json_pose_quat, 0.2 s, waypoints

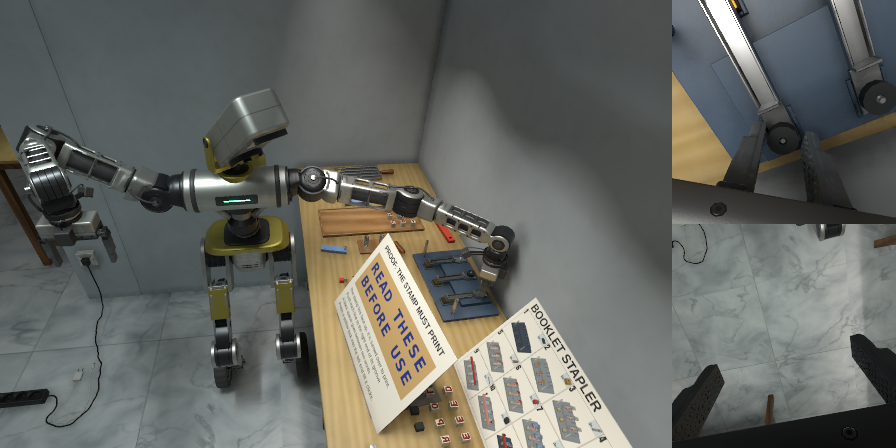R 317 -340 324, 0 0 -100, 0 100 0, 110. L 301 736 55, 0 0 -100, -80 60 0, 31. Base. Camera 1097 106 1009, -77 14 -63, 16 99 4
{"right": {"position": [0.317, -0.340, 0.324], "rotation": [0.000, 0.000, -1.000, 0.000], "gripper": 0.110}, "left": {"position": [0.301, 0.736, 0.055], "rotation": [0.002, -0.446, 0.895, 0.001], "gripper": 0.031}, "base": [0.000, 0.000, 0.000]}

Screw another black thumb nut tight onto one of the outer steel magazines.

{"left": {"position": [0.301, 0.736, 0.061], "rotation": [0.002, -0.534, 0.846, 0.001]}}
